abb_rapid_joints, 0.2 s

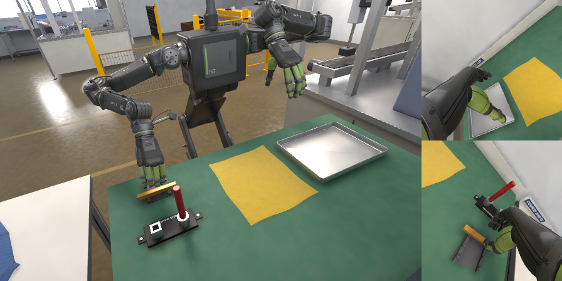R joints 9 77 -13 114 52 -60 28, 455 -426 81, 3 -13 -99, 100 3 3, 32, tips 15 23 124, 21 70 125, 4 71 126, -13 71 122, -28 73 109. L joints 103 18 -77 98 68 -98 76, 496 3 300, 0 0 -100, -100 0 0, 96, tips 15 12 123, 21 -106 124, 4 -106 125, -13 -107 122, -28 -104 102. Torso joints 386. Base. Camera 1005 -453 571, -76 31 -57, 42 90 -7
T_ROB_R: MoveAbsJ [9.3,76.8,-13.5,113.5,52.4,-59.8,28.3], vmax, fine, tool0;
T_ROB_R: g_MoveTo 32.2;
T_ROB_R: Set_thumb [15.1,23.3,124.4];
T_ROB_R: Set_index [20.8,70.4,125.0];
T_ROB_R: Set_middle [4.2,70.5,125.6];
T_ROB_R: Set_ring [-12.6,70.9,121.6];
T_ROB_R: Set_little [-27.8,72.6,109.3];
T_ROB_L: MoveAbsJ [103.0,17.9,-77.2,98.2,68.0,-97.8,76.2], vmax, fine, tool0;
T_ROB_L: g_MoveTo 96.0;
T_ROB_L: Set_thumb [15.1,12.0,123.1];
T_ROB_L: Set_index [21.1,-105.7,124.2];
T_ROB_L: Set_middle [4.0,-106.2,125.3];
T_ROB_L: Set_ring [-12.5,-106.9,121.5];
T_ROB_L: Set_little [-28.1,-104.4,102.2];
Set_torso [385.7];
Set_base [0.0,0.0,0.0];

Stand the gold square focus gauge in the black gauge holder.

T_ROB_R: MoveAbsJ [9.6,74.7,-15.8,113.2,49.0,-60.8,27.2], vmax, fine, tool0;
T_ROB_R: g_MoveTo 32.5;
T_ROB_R: Set_thumb [15.3,23.7,124.4];
T_ROB_R: Set_index [20.7,70.5,125.0];
T_ROB_R: Set_middle [4.2,70.6,125.6];
T_ROB_R: Set_ring [-12.6,71.0,121.6];
T_ROB_R: Set_little [-27.0,72.5,109.3];
Set_base [0.1,0.0,0.0];
